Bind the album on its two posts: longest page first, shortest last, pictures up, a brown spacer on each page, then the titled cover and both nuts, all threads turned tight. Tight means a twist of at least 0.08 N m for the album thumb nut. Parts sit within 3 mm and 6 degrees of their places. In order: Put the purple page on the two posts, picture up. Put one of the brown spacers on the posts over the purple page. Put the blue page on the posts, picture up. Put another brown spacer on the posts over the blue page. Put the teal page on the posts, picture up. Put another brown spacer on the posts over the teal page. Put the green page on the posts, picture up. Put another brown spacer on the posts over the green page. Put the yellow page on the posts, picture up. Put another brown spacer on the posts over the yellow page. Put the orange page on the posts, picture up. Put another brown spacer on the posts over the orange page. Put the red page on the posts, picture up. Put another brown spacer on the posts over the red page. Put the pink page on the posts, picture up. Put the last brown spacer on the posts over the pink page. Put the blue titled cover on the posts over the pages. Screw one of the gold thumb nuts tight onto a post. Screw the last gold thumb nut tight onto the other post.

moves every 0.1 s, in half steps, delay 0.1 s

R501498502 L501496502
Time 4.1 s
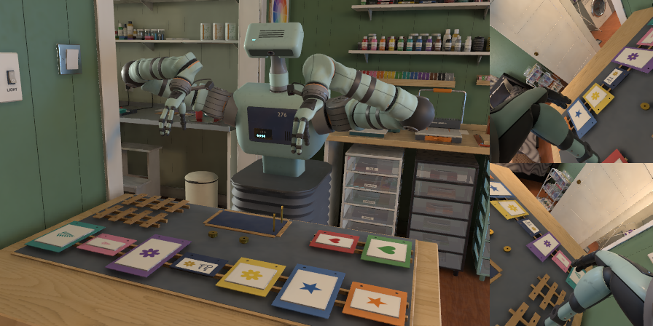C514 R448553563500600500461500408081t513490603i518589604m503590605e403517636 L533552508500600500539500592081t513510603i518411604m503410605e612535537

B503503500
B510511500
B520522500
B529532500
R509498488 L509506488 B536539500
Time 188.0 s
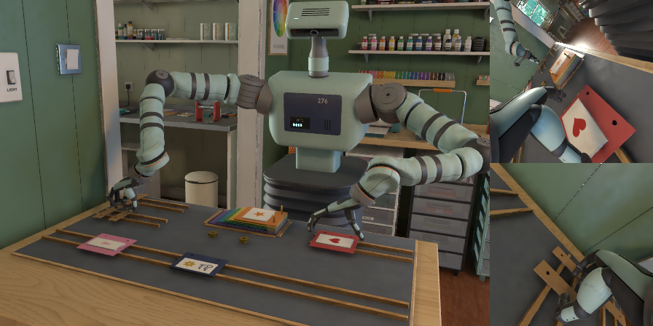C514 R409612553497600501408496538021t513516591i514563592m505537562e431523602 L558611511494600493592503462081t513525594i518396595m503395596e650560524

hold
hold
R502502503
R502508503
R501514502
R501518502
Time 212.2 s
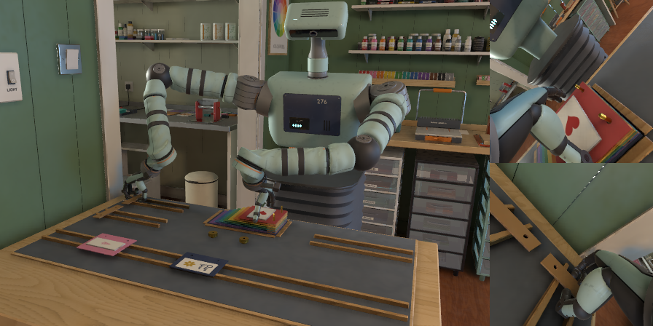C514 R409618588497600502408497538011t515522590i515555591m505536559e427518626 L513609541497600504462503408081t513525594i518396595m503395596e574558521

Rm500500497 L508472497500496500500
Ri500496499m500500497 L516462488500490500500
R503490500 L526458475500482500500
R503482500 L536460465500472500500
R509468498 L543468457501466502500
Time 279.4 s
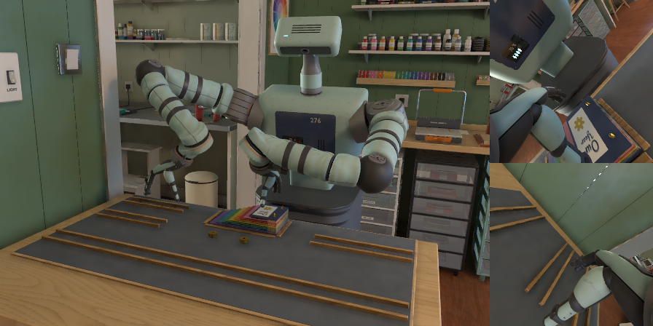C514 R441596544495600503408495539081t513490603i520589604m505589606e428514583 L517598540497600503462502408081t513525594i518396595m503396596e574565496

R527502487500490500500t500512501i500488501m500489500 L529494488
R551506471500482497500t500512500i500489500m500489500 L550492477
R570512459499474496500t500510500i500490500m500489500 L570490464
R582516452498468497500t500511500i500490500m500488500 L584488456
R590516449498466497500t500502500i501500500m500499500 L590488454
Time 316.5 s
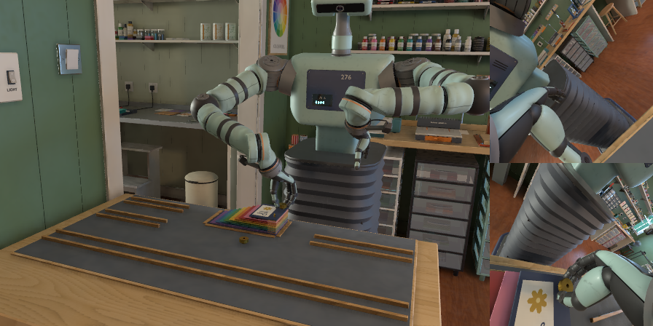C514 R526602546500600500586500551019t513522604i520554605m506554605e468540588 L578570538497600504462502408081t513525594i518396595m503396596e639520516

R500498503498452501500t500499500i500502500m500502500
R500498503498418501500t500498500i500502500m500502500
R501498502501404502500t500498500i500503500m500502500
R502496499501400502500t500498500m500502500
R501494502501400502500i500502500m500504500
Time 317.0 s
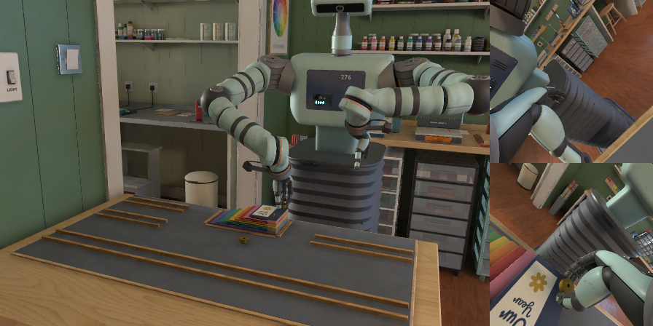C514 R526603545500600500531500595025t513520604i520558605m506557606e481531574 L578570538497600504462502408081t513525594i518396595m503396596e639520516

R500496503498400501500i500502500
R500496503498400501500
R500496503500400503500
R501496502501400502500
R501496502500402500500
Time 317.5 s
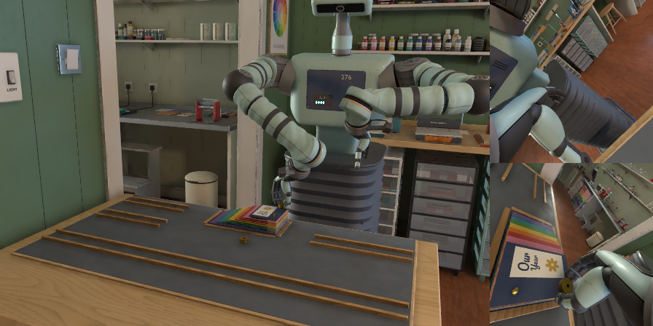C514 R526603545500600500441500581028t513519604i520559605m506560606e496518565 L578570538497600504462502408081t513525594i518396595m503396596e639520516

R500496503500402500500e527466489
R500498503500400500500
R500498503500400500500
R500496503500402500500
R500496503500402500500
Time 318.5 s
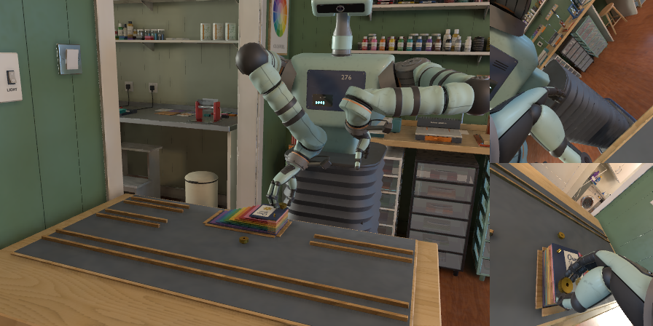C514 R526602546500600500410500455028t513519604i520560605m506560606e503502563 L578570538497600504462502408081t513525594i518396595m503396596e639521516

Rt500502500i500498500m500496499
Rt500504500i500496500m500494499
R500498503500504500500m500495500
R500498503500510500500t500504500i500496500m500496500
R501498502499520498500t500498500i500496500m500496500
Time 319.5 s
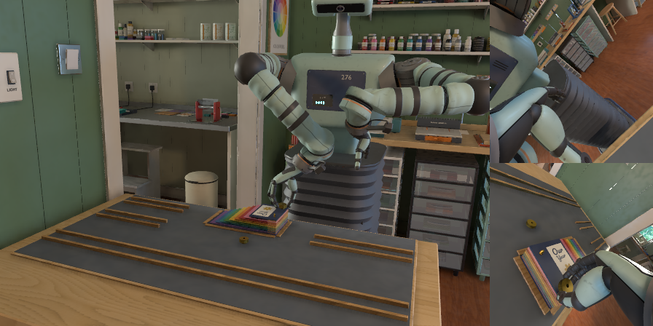C514 R527603545500600500404500530019t512523604i520554605m505555605e501511563 L578570538497600504462502408081t513525594i518396595m503396596e639520516

R500498503500598500500t501509498i499496499m500494498
R500498503499598498500
R500498503499598498500
R500498503500596500500
R500498503500596500500e451548528
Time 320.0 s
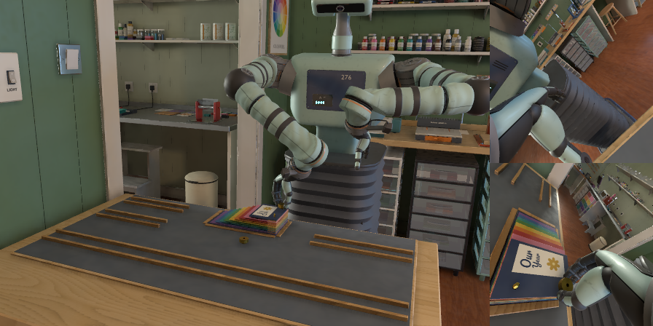C514 R527603545500600500468500595018t513524604i520555605m505554605e492522566 L578570538497600504462502408081t513525594i518396595m503396596e639520516

R500498503499598498500
R500498503499598498500
R500498503500598500500
R500498503500598500500
R500498503500598500500
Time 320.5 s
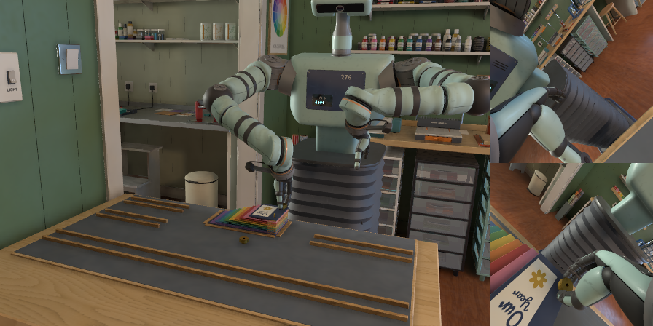C514 R526603545500600500549500587018t513523604i520555605m505554605e479532576 L578570538497600504462502408081t513525594i518396595m503396596e639520516

R500498503500590500500
R500498503500556500500
R501498502500520500500
R501498502
hold
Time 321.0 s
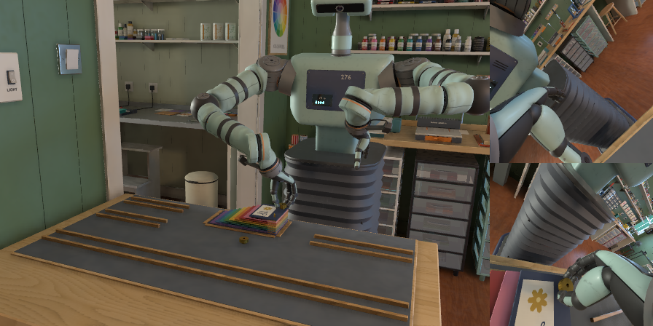C514 R526602545500600500587500550018t513523604i520554605m505554605e468540588 L578570538497600504462502408081t513525594i518396595m503396596e639520516

Rt500507498i500497499m500496498
R500498503499496498500t500502500i500499500m500498500
R500498503499486498500t500499500i500501500m500501500
R501498502498452501500t500499500i500501500m500501500
R501498502500418503500t500498500i500502500m500502500
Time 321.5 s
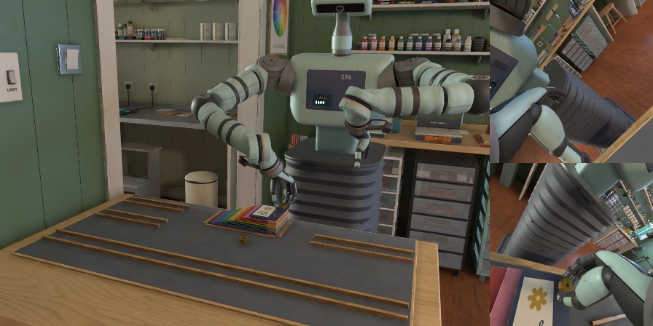C514 R526603545500600499577500564021t513522604i520556605m505556605e470538585 L578570538497600504462502408081t513525594i518396595m503396596e639520516

R501496502501404502500t500498500i500503500m500502500
R501496502501400502500t500497500m500503500
R501496502501400502500t500498500i500502500m500503500
R500494503498400501500i500502500
R500494503498400501500
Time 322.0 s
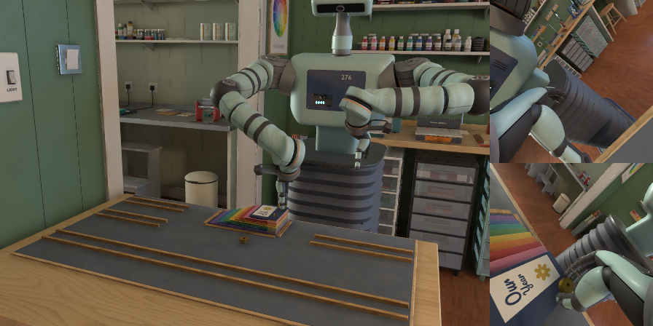C514 R526603545500600499494501600027t512519604i520559605m505560605e487525569 L578570538497600504462502408081t513525594i518396595m503396596e639520516

R500496503501400502500
R501498502501400502500e549464478
R501498502500400500500
R500496503500400500500
R500496503498400501500
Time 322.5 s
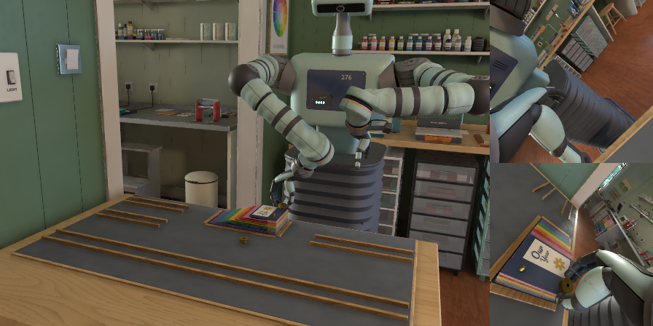C514 R526603545500600500415500553028t512519604i520560605m505560605e499514564 L578570538497600504462502408081t513525594i518396595m503396596e639520516

R500496503498402501500
R500496503500402500500
R500498503500402500500e506466501
R500498503500410500500
R500496503500444500500
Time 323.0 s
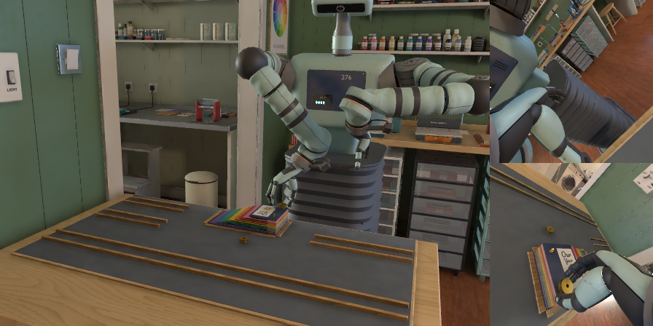C514 R527603545500600500404500471028t512519604i520560605m505560605e503505563 L578570538497600504462502408081t513525594i518396595m503396596e639521516

R500496503
R500498503500498500500
hold
Rt500503500i500498500m500497500
R498496501500502500500t500505500i500496500m500495500
R498496501500504500500i500496500m500495500
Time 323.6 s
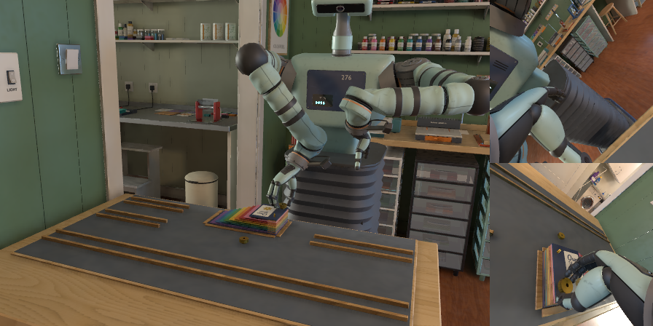C514 R527603546500600500410500456026t513520604i520559605m505558605e503502563 L578570538497600504462502408081t513525594i518396595m503396596e639521516

R500498503500510500500t500501500i500496500m500494500
R500498503500520500500t500499500i500496500
R498498501499550498500t501502500i500499500m500498499
R500498500499582498500t501507498i500499499m500497498
R501498502500596500500t502512497i499498499m500496498
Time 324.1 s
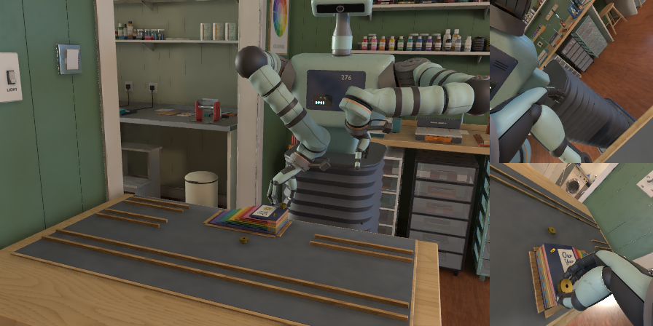C514 R526602545500600500400500493021t512521604i520555605m506555606e502506563 L578570538497600504462502408081t513525594i518396595m503396596e639521516

R501498504500598500500t501512497i499497499e488546501
R500498503500598500500i499496499m499494498
R498498504500598500500t501509498
R498498504500598500500
R500498503499598498500
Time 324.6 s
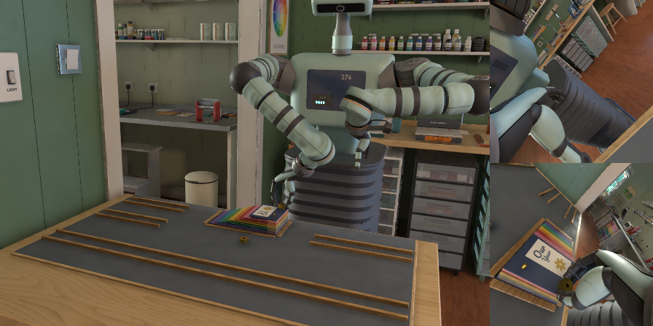C514 R526602545500600500435500576019t513523604i520554605m505555606e497517564 L578570538497600504462502408081t513525594i518396595m503396596e639520516

R500498503499596498500e454548522
R500498503500596500500
R500498503500598500500t500508498
R500498503497598500500t500509498
R500498503497598500500t500506499i500497500m500496499
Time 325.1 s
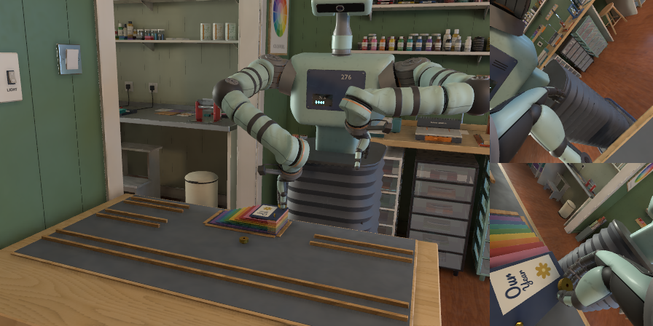C514 R527602545500600499523501597018t513523604i520555605m505554605e482529573 L578570538497600504462502408081t513525594i518396595m503396596e639520516

R500498503500598500500m500496498
R500498503502598499500t500507498i500497499
R500498503499592498500t500508498m500495498
R500498503499556498500t500510498i499497499
R501498502500520500500t501510498i499496499m500494498
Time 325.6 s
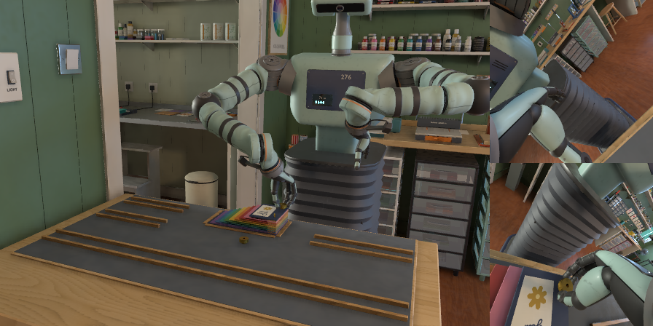C514 R526602546500600499586500551018t511524604i520554605m505555605e468540588 L578570538497600504462502408081t513525594i518396595m503396596e639520516

hold
hold
Rt501506498i499498499m500496498
hold
R501498502500496500500t501503499i500499499m500498499
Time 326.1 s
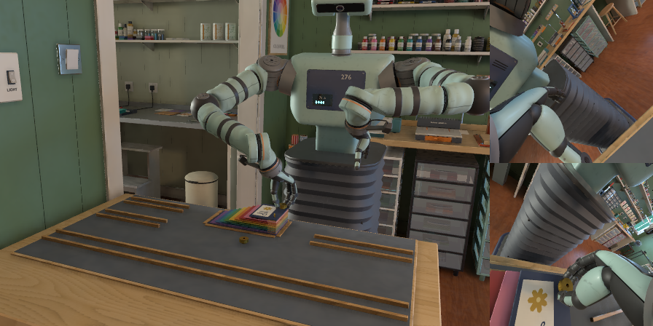C514 R526602545500600500587500550019t512523604i520554605m505555605e468540589 L578570538497600504462502408081t513525594i518396595m503396596e639520516

R501498502500494500500t500501500i501500500m500500501
R501498502500472500500t500499500i500501500m500501500
R500498503500434500500t500499500i500502500m500501500
R501496502500408500500t500498500i500502500m500502499
R501496502500400500500t500498500i500503500m500503500
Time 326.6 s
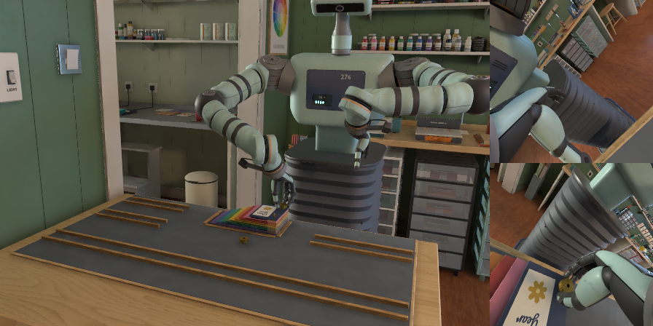C514 R526603545501600500557500582023t512521604i520557605m505556605e475534579 L578570538497600504462502408081t513525594i518396595m503396596e639520516

R501496502500400503500t500497500m500503500
R501496502500400503500m500503500
R500496503500400503500i500501501
R500496503500400500500i500501501
R500496503500400500500t501500500e549464475
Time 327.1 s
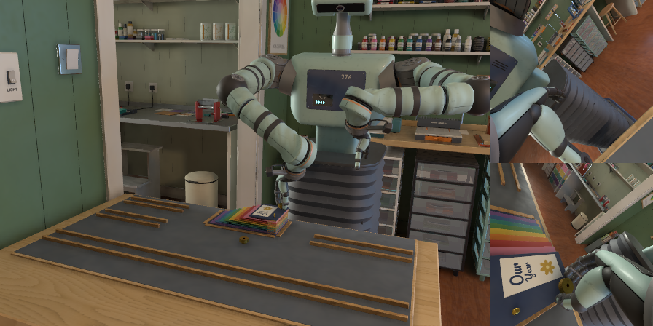C514 R526603545500600500466501594029t512519604i520559605m505560605e492522567 L578570538497600504462502408081t513525594i518396595m503396596e639520516

R500496503500400503500
R500496503500400503500
R500496503500400500500
R500496503500402500500
R500496503500402500500
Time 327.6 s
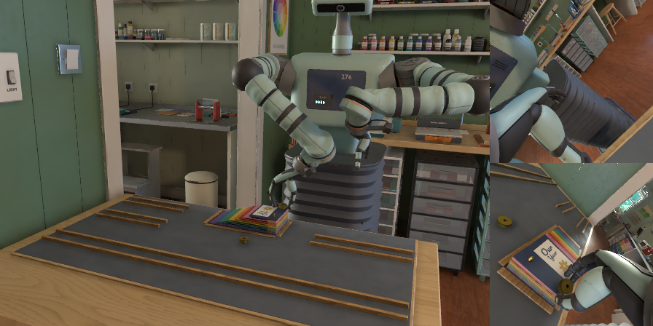C514 R526603545500600499404500527029t513519604i520560606m505560605e501510563 L578570538497600504462502408081t513525594i518396595m503396596e639520516

R501498502500402500500e507466500
R501498502500402500500
R500496503500426500500
R498496504500466500500
hold
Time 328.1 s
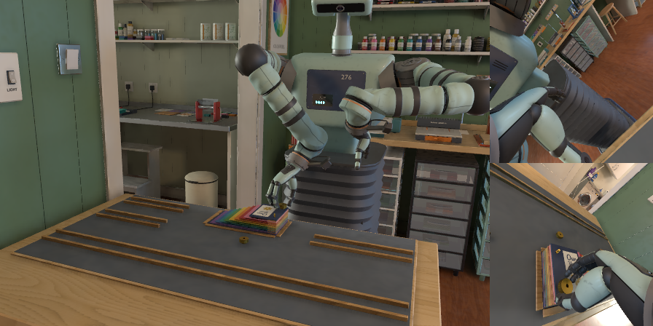C514 R526602546500600500410500456029t513519604i520560606m505560605e502502563 L578570538497600504462502408081t513525594i518396595m503396596e639520516

hold
hold
Rt500505500i500494500m501495500
R500498503500502500500
R500498503500508500500i500494500m500495500
R501496502500520500500t500499500i500496500m500495500
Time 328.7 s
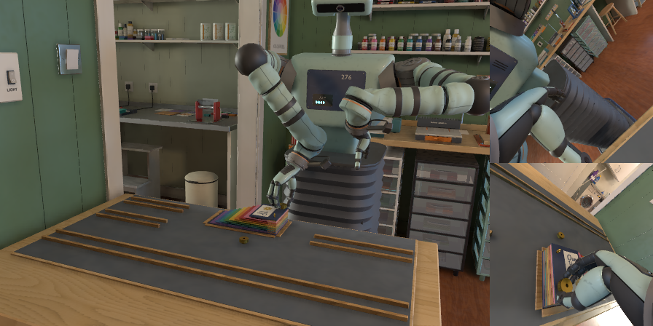C514 R526603546500600500409500458021t513522604i520555606m506556605e502502563 L578570538497600504462502408081t513525594i518396595m503396596e639520516

R498496501500552500500t500502499i499497499m500499499
R498498501500582500500t501507499i499496499m500498499
R500498503498596501500t502512497i499495498m500497498
R501498504498598501500e488546501
R500498503499598498500t502512497i499494498m500496498
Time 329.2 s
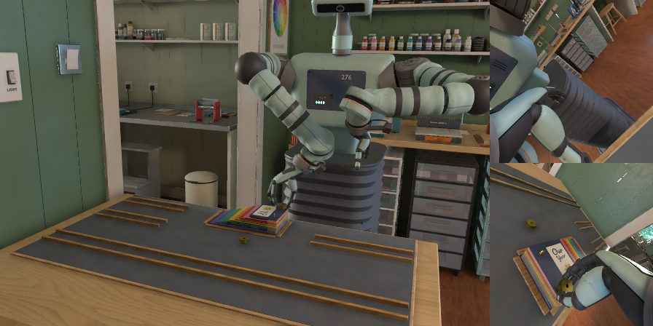C514 R527602545499600500405499530018t512523604i520554605m506555605e501511563 L578570538497600504462502408081t513525594i518396595m503396596e639520516

R500498503499598498500t502510498
R500498503500596500500m499495499
R500498503500596500500
R500498503499598498500
R500498503499598498500
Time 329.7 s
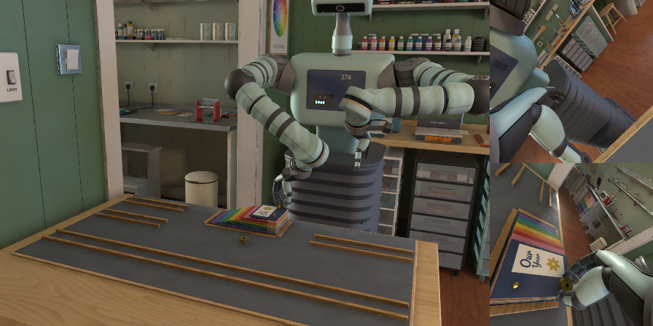C514 R527602545500600500468500595018t513523604i520554605m505554605e492522567 L578570538497600504462502408081t513525594i518396595m503396596e639520516

R500498503499596498500
R500498503499596498500e438552545
R500498503500598500500
R500498503500598500500
R500498503500598500500t500511497
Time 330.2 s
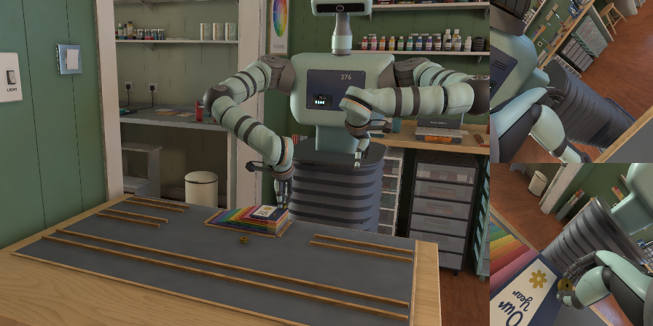C514 R527602545500600500557500582018t513523604i520554605m505554605e475535579 L578570538497600504462502408081t513525594i518396595m503396596e639520516

R500498503500592500500
R500498503499558498500
R500498503499520498500
R501498502
Rt501506499i499495499m501497499
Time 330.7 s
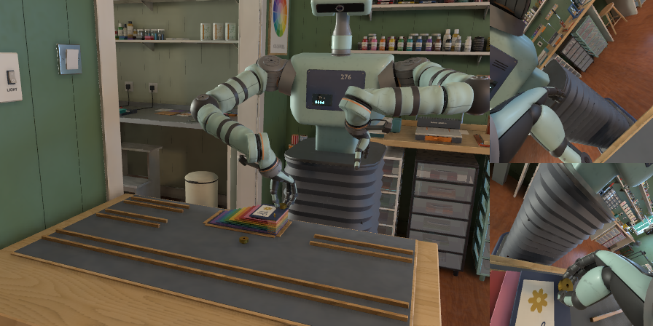C514 R526602545500600500587500550018t512524604i520554605m505555605e468541589 L578570538497600504462502408081t513525594i518396595m503396596e639520516

hold
hold
R501498502500496500500t501504499i499497499m500498499
R501498502500486500500t500501500i500501500m499500500
R500498503500452500500t500499500m499501500
R500498503498416501500t500499500i500502500m500502500
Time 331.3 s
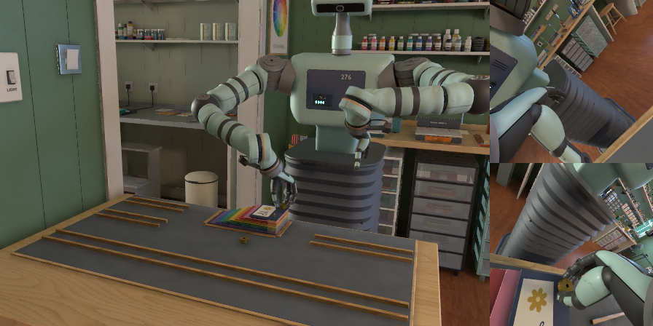C514 R526602546500600500581500558020t512522605i520555606m505555605e470538585 L578570538497600504462502408081t513525594i518396595m503396596e639520516

R503498500500400503500t500498500i500502500m500503500
R503496500501398502500t500497500i500503500m500503500
R501494502501398502500t499496500i500503500m500503500
R500494503498398501500t500498500i500504500
R500496503498398501500
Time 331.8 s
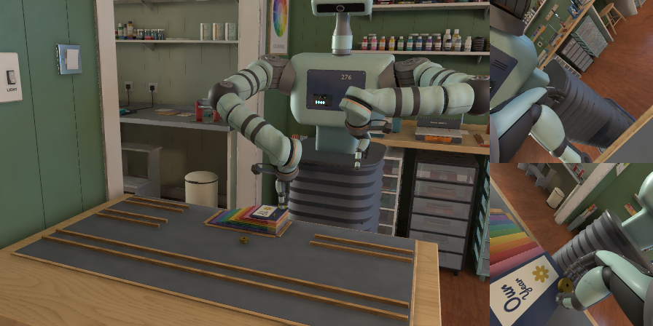C514 R527603545500600500511500599027t512519605i520558606m505559605e484528571 L578570538497600504462502408081t513525594i518396595m503396596e639520516

R500496503501398502500
R500496503501398502500
R500498500500400500500
R500498500500400500500e527464489
R500496503500400500500
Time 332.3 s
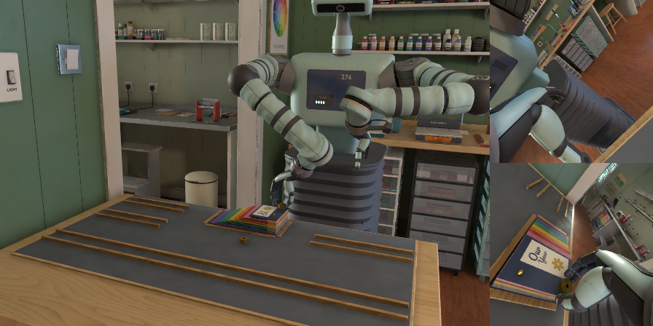C514 R527603545500600500419500558029t512518605i520561606m505560605e500514563 L578570538497600504462502408081t513525594i518396595m503396596e639520516

R498496504498400501500
R500496503498406501500
R501498504500442500500
hold
R500498503500498500500
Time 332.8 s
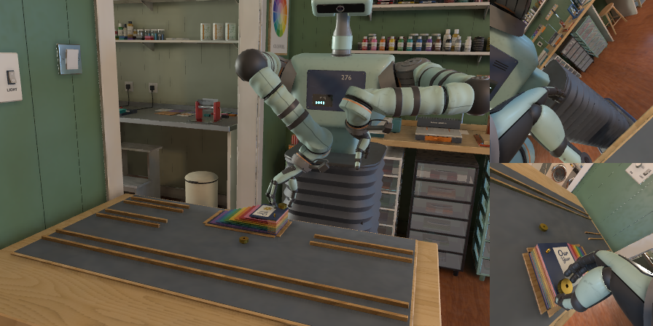C514 R527602545500600500401500488029t512518605i520561606m505560605e502506563 L578570538497600504462502408081t513525594i518396595m503396596e639520516

hold
Rt500504500i500496500m500497500
R500496503500502500500t500506500i500493500m500495500
R500496503500504500500t500506500
R498498501500510500500t500505500i500494500m500495500
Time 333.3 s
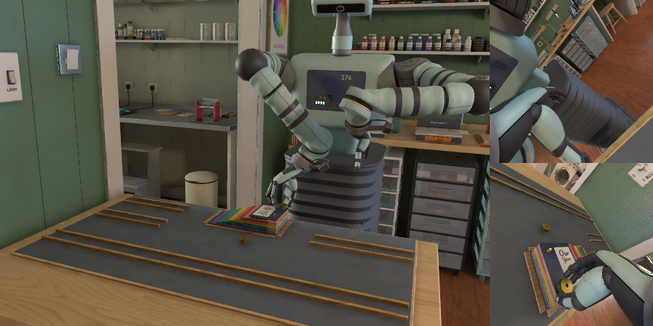C514 R527602546500600500401500488022t512522605i520556606m505556605e503506563 L578570538497600504462502408081t513525594i518396595m503396596e639521516

R498498501500520500500t501504499i499497499m500499499
R498498501499550498500t502511497i499494498m500496498
R500498503499582498500t503518494i498492497m500494497
R500498503500596500500t503519493i499491497m500493497e481546505
R498498501500600500500t503519494i498490497m500492498
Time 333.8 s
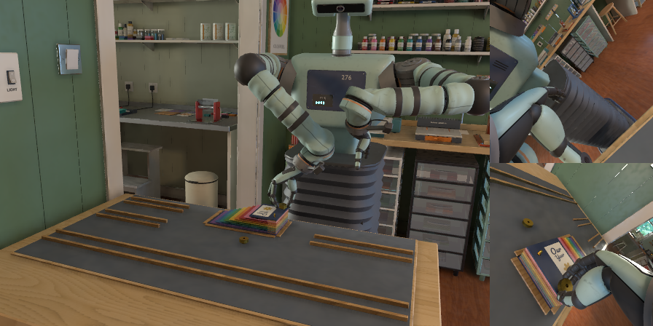C514 R527602545500600499406500534017t512524604i520554605m505554605e500513563 L578570538497600504462502408081t513525594i518396595m503396596e639520516

R497498502500600500500m500492497
R498498504499600498500m500491497
R500498503499598498500
R500498503500598500500
R498498504500598500500
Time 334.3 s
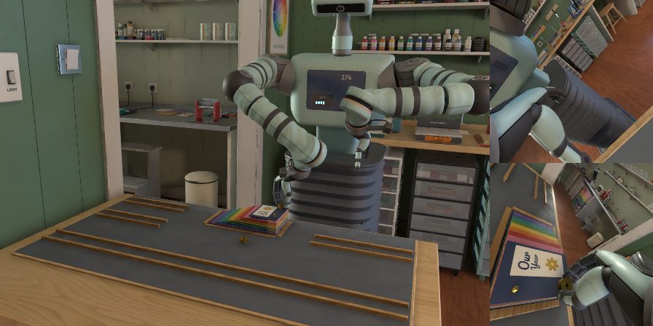C514 R527603545500600500473500596017t513524604i520554606m505554605e490524568 L578570538497600504462502408081t513525594i518396595m503396596e639520516

R498498504499598498500
R500498503499600498500e434554553
R500498503500600500500
R500498503500598500500
R500498503497592500500
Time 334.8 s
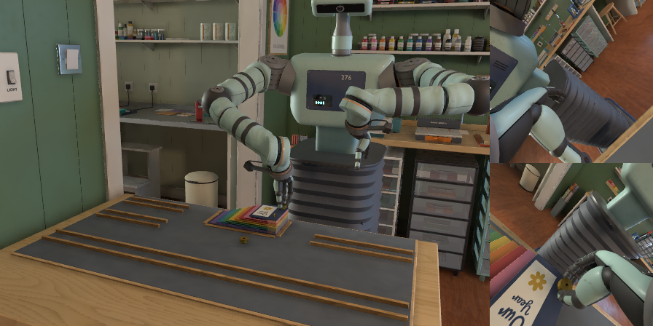C514 R527602545500600500563500578017t513524604i520554606m505554605e473537582 L578570538497600504462502408081t513525594i518396595m503396596e639521516

R500498503497558500500
hold
R501498502500502500500t502516495i499491497m499494497
Rt502518494i499490497m499493497
Rt501512497i499494498m500496498
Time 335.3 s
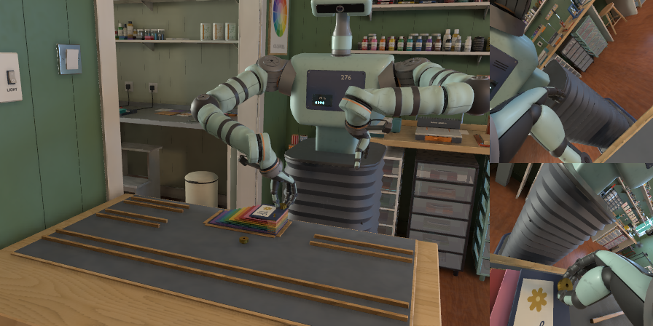C514 R526603545500600500586500551017t512524604i520554605m505554605e468540588 L578570538497600504462502408081t513525594i518396595m503396596e639521516

Rt500504499i499498500m501499500
Rt500499500i499501500m501500500
Rt500499500i500501500m500501500
Rt500498500i500502500m500502500
Rt500498500i500502500m500503500
Rt500496500i500506500m500505500
Ri500504500
Rt501498500m500502500
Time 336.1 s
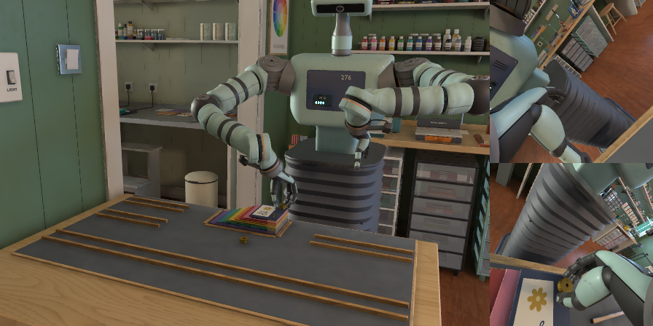C514 R526603545500600500586500552025t512520605i520558606m505558605e468540588 L578570538497600504462502408081t513525594i518396595m503396596e639521516

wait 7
R501496502
hold
hold
hold
R502498503500496500500
R502498503500486500500
R500496503500456500500
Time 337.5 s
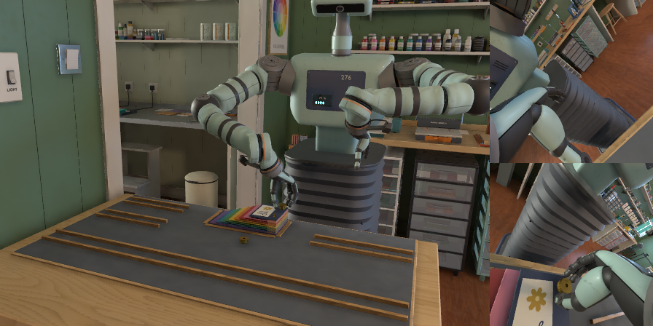C514 R527603545500600500584500554029t513518605i520560606m505560605e469540587 L578570538497600504462502408081t513525594i518396595m503396596e639521516

R500496503500426500500
R501496502500414500500
R502496499500410500500
R501496502500408503500
R500496503500408503500
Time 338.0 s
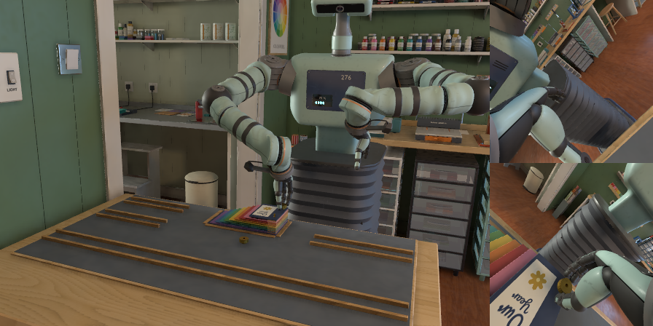C514 R527603545501600500528500596029t513518605i520560606m505560605e483529572 L578570538497600504462502408081t513525594i518396595m503396596e639520516

R500496503500410500500
R500496503500416500500
R500498503500448500500
R501498502500482500500
hold
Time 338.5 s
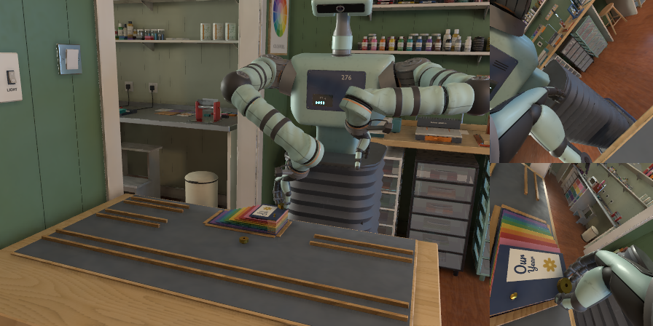C514 R527602546500600500462500593029t513518605i520560606m505560605e493521566 L578570538497600504462502408081t513525594i518396595m503396596e639521516

hold
R498496504500502500500t500504500i500495499m500498500
R500496503500504500500t500506500i500493499m500496500
R500498503498508501500i500494500m500496500
R500498503498518501500t500505500i500498500m500496500
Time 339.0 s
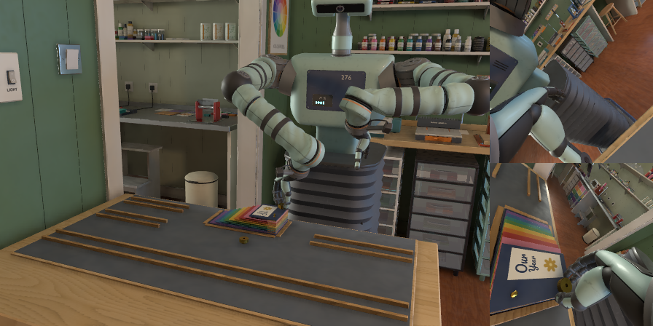C514 R527602545500600500464500593022t513522605i520556605m505557605e492522566 L578570538497600504462502408081t513525594i518396595m503396596e639521516

R500498503500546500500t500499500i500501500m500496500
R500498503499574498500t500503499i499497499m500499500
R500498503499586498500t501511497i499493498m500497498e448548537
R498498501500588500500t502518494i498489497m500494497
R498498504500588500500t502516495
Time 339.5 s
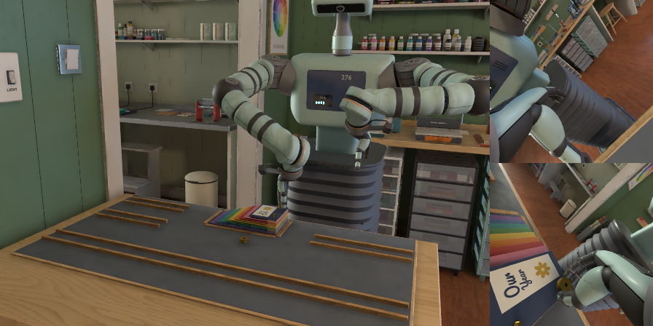C514 R527602545500600499521501598019t512524604i520555605m505555605e481531574 L578570538497600504462502408081t513525594i518396595m503396596e639520516

R501498504499588498500t502513497i498491498m500495499
R501498504499588498500t503515495m499495498
R500498503500582497500t503517495i498490497m499494498
R500498503500552497500t504518494
R502496503500518500500
